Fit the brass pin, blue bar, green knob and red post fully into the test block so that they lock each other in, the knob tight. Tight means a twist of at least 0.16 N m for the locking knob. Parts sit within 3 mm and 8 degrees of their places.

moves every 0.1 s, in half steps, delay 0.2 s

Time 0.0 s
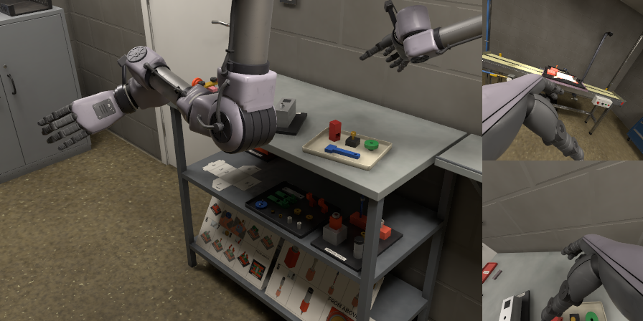C529 R593616601442565549576520562096t515488623i526605624m505606625r484606622l460602603e659553513 L399615506425551542555512583096t515512623i526395624m505394625r484394622l460398603e498590441

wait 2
Rr501490501l500498501
Rr504458494l505476507
Rr505437467l511447495
Rr503451447l512441467
Rr501479455l507464454
Rl501491467
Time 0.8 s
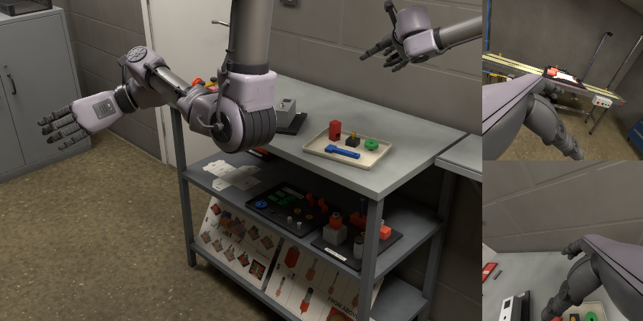C529 R593616601442565549576520562096t515488623i526605624m505606625r489542589l472547596e659553513 L399615506425551542554512583096t515512623i526395624m505394625r484394622l460398603e498590441

Rr500500493l499502486
Rl500501494
B498497505
B494490518
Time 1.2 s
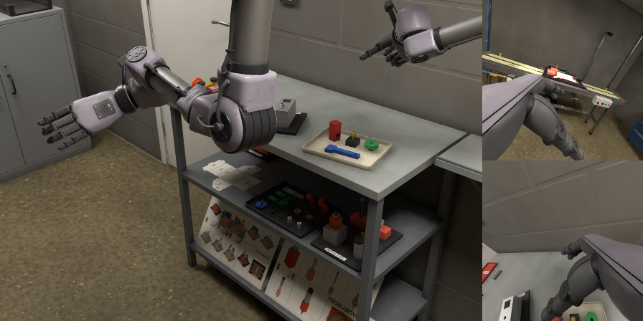C529 R593616601442565549576520562096t515488623i526605624m505606625r489540567l473538562e659553513 L399615506425551542554512583096t515512623i526395624m505394625r484394622l460398603e498590441

B488480535
B483470552
B480463564
B479459570
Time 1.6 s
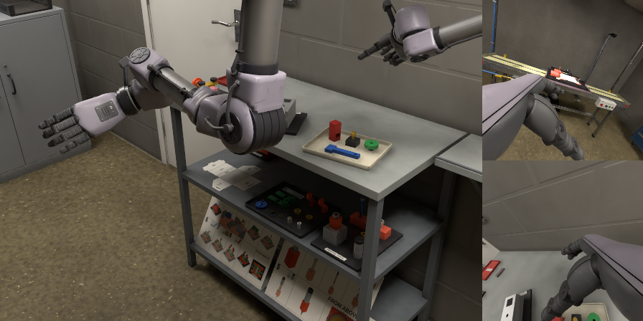C529 R590616604439565546572520567096t515488623i526605624m505606625r489540566l473538560e664553524 L403615497422551537549512586096t515512623i526395624m505394625r484394622l460398603e510590438

B479460567
B480464562
B484471551
B489480536
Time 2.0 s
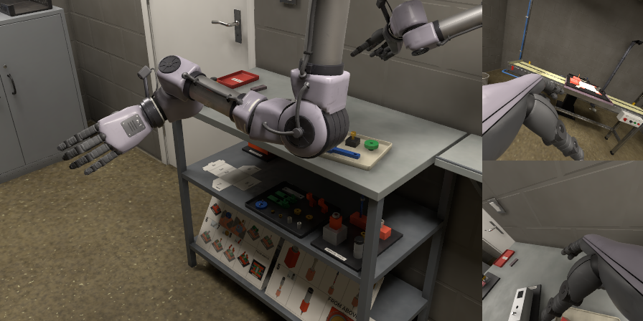C529 R584616615431565533557520579096t515488623i526605624m505606625r489540566l473538560e671553549 L422615473417551521532512594096t515512623i526395624m505394625r484394622l460398603e537590435

B495490517
hold
hold
hold
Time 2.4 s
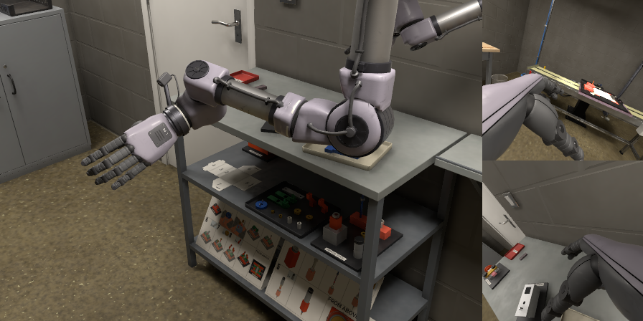C529 R581616619429565527550520584096t515488623i526605624m505606625r489540566l473538560e673553559 L431615464415551514523512597096t515512623i526395624m505394625r484394622l460398603e546590436

hold
hold
hold
R499500498501498497500
R499502496502494495500
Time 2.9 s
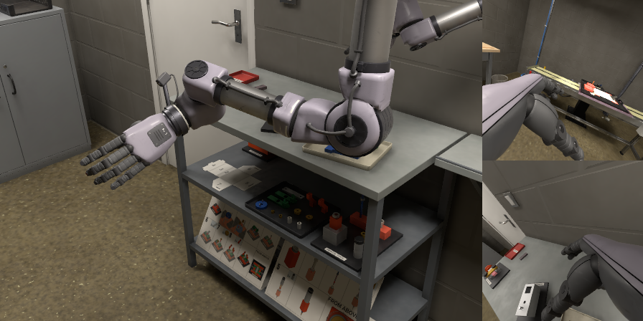C529 R580616619429565527550520584096t515488623i526605624m505606625r489540566l473538560e673553559 L430615464415551514523512597096t515512623i526395624m505394625r484394622l460398603e546590436

R497504491504488488500
R497506486508480480500
R495506481512472474500
R494508477516466467500
